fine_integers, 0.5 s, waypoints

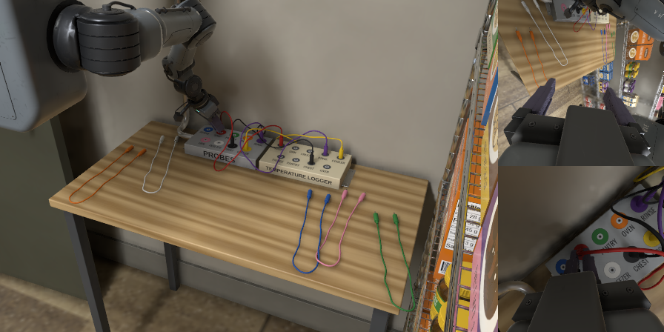R 648 -146 66, 42 -26 -87, -52 -86 0, 12. L 351 144 372, 3 -73 -68, -32 -65 69, 94. Base. Camera -647 -811 844, 77 33 -54, 39 -92 0
64773,-14636,6623,28024,-7762,7387,1161,35085,14428,37243,23011,-3662,1953,9400,0,0,0

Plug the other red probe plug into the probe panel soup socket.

64083,-14234,4735,28226,-7843,6961,46,35039,14462,37255,23014,-3661,1947,9400,7,-8,3
